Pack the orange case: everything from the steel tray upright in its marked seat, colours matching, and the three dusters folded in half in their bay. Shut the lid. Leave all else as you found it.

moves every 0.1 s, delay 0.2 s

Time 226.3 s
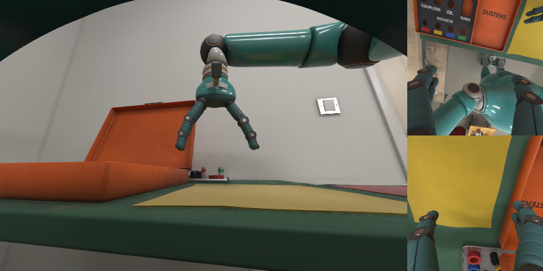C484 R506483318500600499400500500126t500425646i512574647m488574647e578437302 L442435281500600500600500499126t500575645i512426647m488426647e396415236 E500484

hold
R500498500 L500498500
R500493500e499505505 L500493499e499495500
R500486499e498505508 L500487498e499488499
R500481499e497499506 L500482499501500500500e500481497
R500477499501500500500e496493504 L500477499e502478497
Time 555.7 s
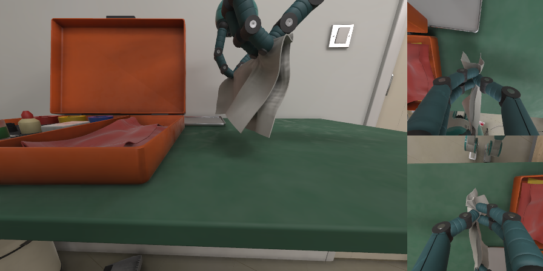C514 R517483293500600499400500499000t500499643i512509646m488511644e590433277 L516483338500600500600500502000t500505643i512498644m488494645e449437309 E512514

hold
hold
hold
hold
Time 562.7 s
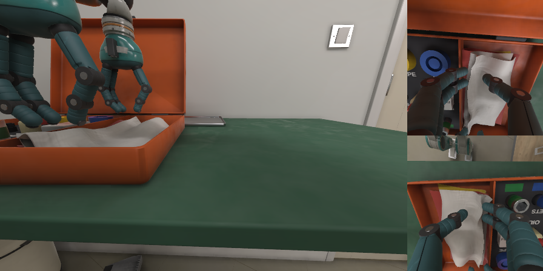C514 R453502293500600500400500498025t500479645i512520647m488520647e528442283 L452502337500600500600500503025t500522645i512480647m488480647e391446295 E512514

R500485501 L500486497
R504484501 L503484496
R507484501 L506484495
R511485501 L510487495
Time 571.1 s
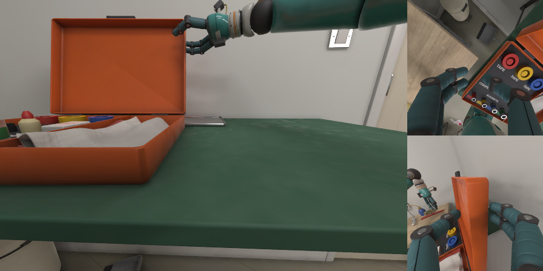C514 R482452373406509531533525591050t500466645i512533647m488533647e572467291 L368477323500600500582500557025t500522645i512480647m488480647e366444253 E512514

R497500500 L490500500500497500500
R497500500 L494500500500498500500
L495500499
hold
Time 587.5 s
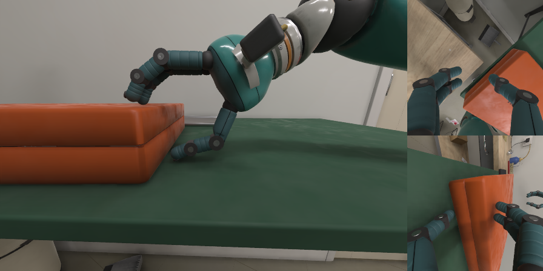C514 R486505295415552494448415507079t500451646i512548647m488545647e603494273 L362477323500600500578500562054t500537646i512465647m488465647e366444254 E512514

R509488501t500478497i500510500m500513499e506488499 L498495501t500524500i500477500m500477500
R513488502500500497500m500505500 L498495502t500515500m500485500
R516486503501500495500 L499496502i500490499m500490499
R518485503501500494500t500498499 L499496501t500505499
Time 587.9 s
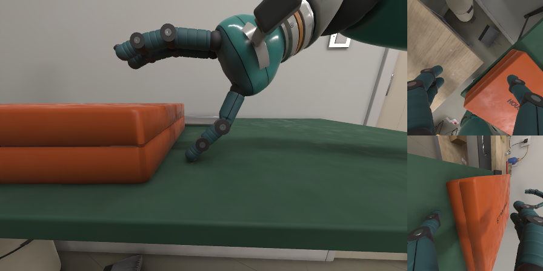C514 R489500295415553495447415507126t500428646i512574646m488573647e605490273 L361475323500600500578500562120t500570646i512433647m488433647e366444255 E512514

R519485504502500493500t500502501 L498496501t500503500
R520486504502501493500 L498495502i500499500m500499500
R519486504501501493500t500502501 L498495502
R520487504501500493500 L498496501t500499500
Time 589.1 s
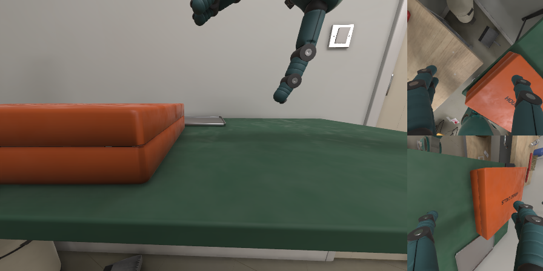C514 R513483300433574500426433503126t500424645i512574647m488574647e614468268 L359469325500600500578500562126t500575646i512426647m488426647e368443259 E512514

R509493502501500497500 L499499501
R506496501501500498500
R504497501 L500499500
R502499501500500499500
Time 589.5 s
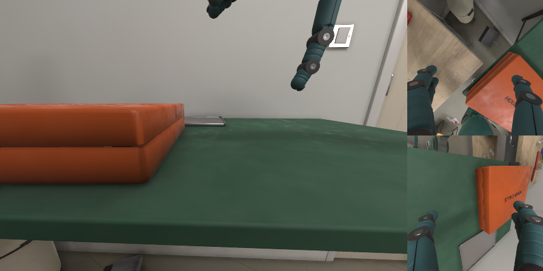C514 R518480301438578501422438502126t500424645i512574647m488574647e615464268 L358468326500600500578500562126t500575646i512426647m488426647e368443260 E512514

hold
hold
R500500500
hold
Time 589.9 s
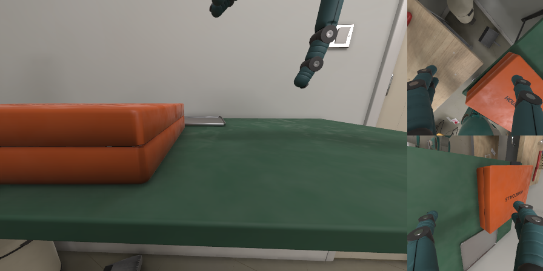C514 R519479301438579501421438502126t500424645i512574647m488574647e615464267 L358468325500600500579500562126t500575646i512426647m488426647e368443260 E512514

hold
hold
hold
hold
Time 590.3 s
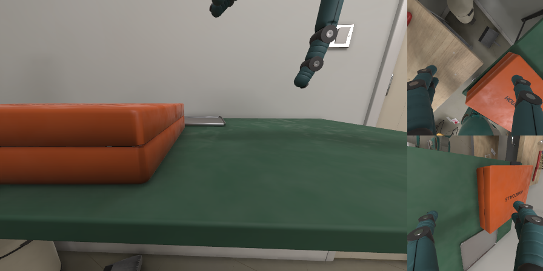C514 R519479301438579501421438502126t500424645i512574647m488574647e615464267 L358468325500600500578500562126t500575646i512426647m488426647e368443260 E512514

hold
hold
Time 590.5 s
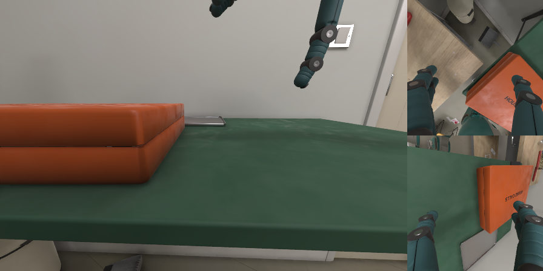C514 R519479301438579501421438502126t500424645i512574647m488574647e615464267 L358468325500600500578500562126t500575646i512426647m488426647e368443260 E512514

hold
hold
hold
hold
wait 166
done
